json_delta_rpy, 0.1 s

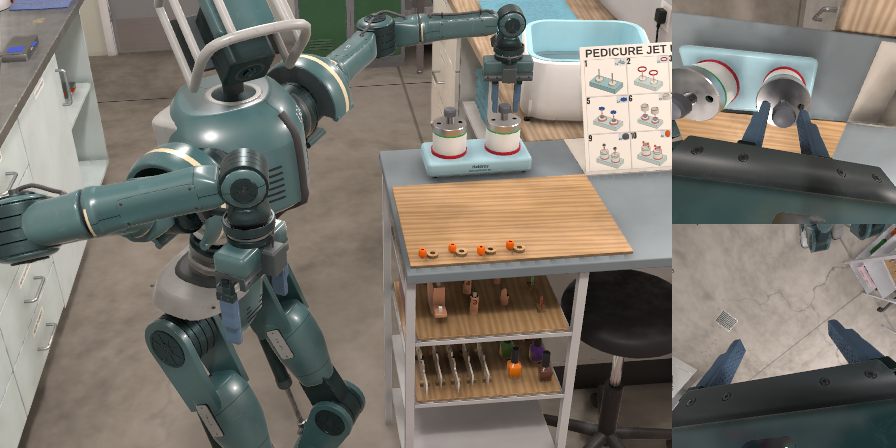R 299 -376 291, 0 0 -100, 0 100 0, 110. L 313 685 153, 0 0 -100, 92 40 0, 36. Base. Camera 873 -1181 1040, -41 74 -53, 89 46 -4

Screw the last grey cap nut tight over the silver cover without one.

{"left": {"position": {"x": 0.0, "y": -0.1, "z": 0.0}, "rotation": {"roll": 0.3, "pitch": -0.1, "yaw": 11.9}}}
